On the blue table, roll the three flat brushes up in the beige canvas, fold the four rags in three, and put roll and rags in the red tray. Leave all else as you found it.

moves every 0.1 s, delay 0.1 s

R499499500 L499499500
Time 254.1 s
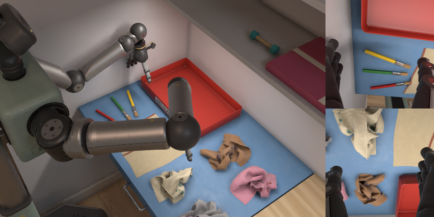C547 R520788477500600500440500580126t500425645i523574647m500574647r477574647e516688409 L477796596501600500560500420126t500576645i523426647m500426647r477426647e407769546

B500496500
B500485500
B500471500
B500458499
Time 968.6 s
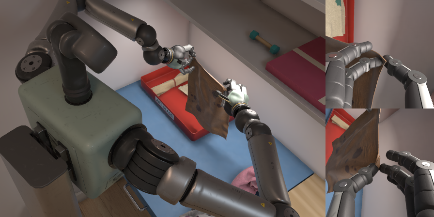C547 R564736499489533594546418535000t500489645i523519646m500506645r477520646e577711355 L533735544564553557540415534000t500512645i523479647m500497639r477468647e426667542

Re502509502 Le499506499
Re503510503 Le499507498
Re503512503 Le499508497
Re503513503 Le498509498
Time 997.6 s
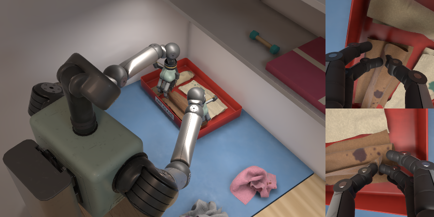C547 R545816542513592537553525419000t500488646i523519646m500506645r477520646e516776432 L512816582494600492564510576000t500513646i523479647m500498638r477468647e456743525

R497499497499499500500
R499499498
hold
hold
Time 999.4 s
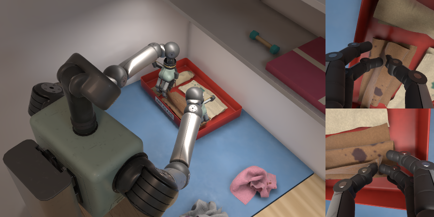C547 R543816540513593535556522420000t500488646i523519646m500506645r477520646e516777432 L510814581494600493565509576000t500513646i523479647m500498638r477468647e455746525

R495499495 L496496495501501499500
R495499495 L495497495501501499500
R496500495 L495498495
R496500496e503500499 L495498495501501499500e499509496
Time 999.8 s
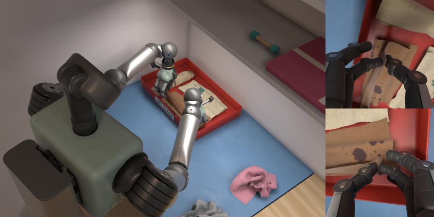C547 R541816538513593535557522421000t500488646i523519646m500506645r477520646e515779430 L508813580496600495566507575000t500513646i523479647m500498638r477468647e454749524

R496499496 L495498495
R497499496 L496498495
hold
hold
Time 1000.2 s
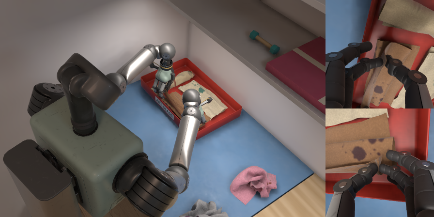C547 R540817538513593535557522421000t500488646i523519646m500506645r477520646e515779429 L507813579496600496566506575000t500513646i523479647m500498638r477468647e454752522

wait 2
Li500502500r500501500
Li500503500r500505500
hold
Lr500505500
Lr500505500
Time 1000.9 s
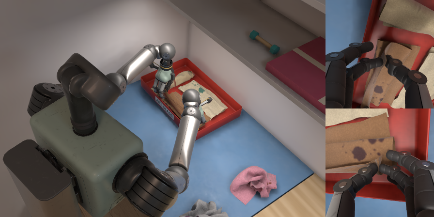C547 R540816538513593535557522421000t500488646i523519646m500506645r477520646e515779429 L507813579496600496566506575000t500513646i523481647m500498638r477471647e454752522

Lr500505500
Lr500505500
Lr500505500
hold
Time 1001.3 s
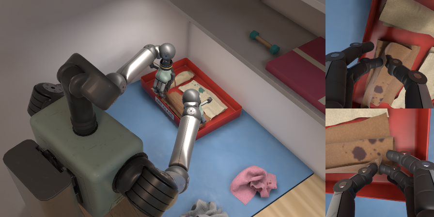C547 R540816538513593535557522421000t500488646i523519646m500506645r477520646e515779429 L507813579496600496566506575000t500513646i523482647m500498638r477477647e454751522

hold
R502496500501501499500 L501496499502500499500
R504493502503502499500 L502494500503500497500
R506491503505503499500 L504491501504500496500
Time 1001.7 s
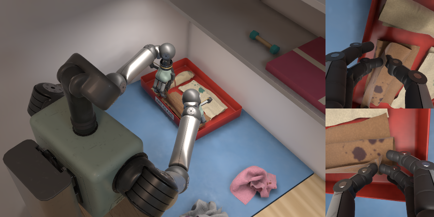C547 R540816538514592536556522420000t500488646i523519646m500506645r477520646e516779429 L508812579498600497566504575000t500513646i523482647m500498638r477480646e454753521

R507490503505504499500 L506489503505500495500
R508489504506505499500 L507488504506500495500
R508489504506505499500 L507488504506500495500
R507490504506505499500 L507488503506500495500
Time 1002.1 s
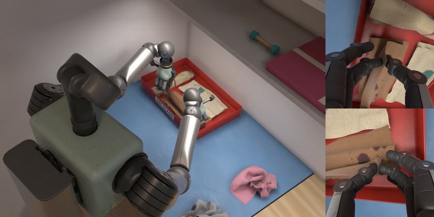C547 R544812541517589542551528419000t500488646i523519646m500506645r477520646e517779428 L510808582505600505566493575000t500513646i523482647m500498638r477480646e454755520

R507489505506505498500 L507488503506500494500e497509495
R508489504507506498500 L507488503506501494500e496511494
R508489504507506498500 L507488504506502494500e495508497
R508490504507506499500 L508487504507501494500e494504501
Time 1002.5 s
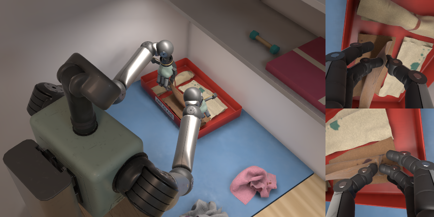C547 R546808543522585548546534418000t500488646i523519646m500506645r477520646e519779427 L513804584512598513566483573000t500513646i523482647m500498638r477480646e454758518

R507491505507506499500e501500500 L508488505507501494500e493503503
R508493504508506498500e501501499 L508490505506501495500
R507495504507506498500e501500499 L507493505506501495500
R508498504504505499500e499498503 L508497504504502495500
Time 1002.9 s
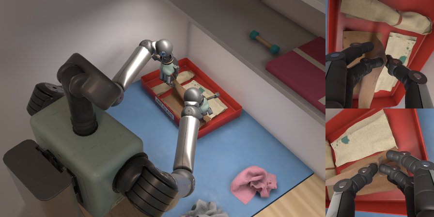C547 R550804546529578555538543418000t500488646i523519646m500506645r477520646e521780426 L518799588521595523565469569000t500513646i523482647m500498638r477480646e450761518

R508501504502503500500e497496507 L508500504503502497500
R508504504e498496507 L508502505502501498500
R509506505501501501500e499495507 L509506505502501498500
R509508505 L508509505502501497500
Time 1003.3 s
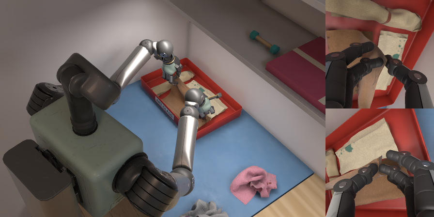C547 R554805549531577556535546418000t500488646i523519646m500506645r477520646e520779428 L522801590526593526565463567000t500513646i523482647m500499638r477480646e447760520

R508510504501501501500 L507510505502501497500
R506510503 L505510503502501498500
R505508502 L504507502502501499500
R503504500 L503503500
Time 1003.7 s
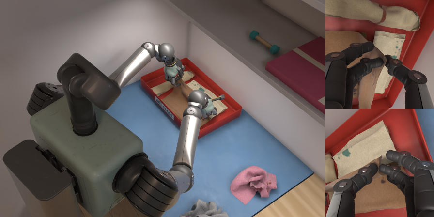C547 R557810551531577557534547418000t500488646i523519646m500506645r477520646e520777430 L525805593529591528565460564000t500513646i523482647m500499638r477480646e445760522

hold
hold
hold
L499499498
hold
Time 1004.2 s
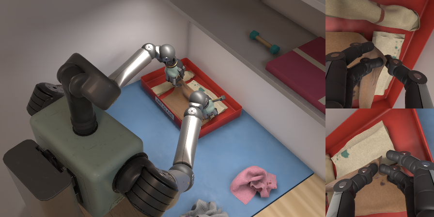C547 R558811551531577557534547418000t500488646i523519646m500506645r477520646e520777430 L525806593529591529565459564000t500513646i523482647m500499638r477480646e445760522

hold
L500499499
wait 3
R499499498 L499499498
R498501497499501501500 L498500497499500501500
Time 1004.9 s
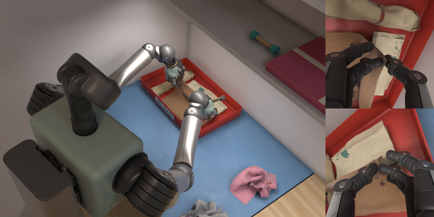C547 R558811551531576557534547418000t500488646i523519646m500506645r477520646e519777430 L526806594529591529565459564000t500513646i523482647m500499638r477480646e445760522

R497502496498501502500 L496502496498501502500
R496502497497500502500 L496502496498501503500
R496502497 L496502496498500503500
R497501496498500501500 L496501496497500502500
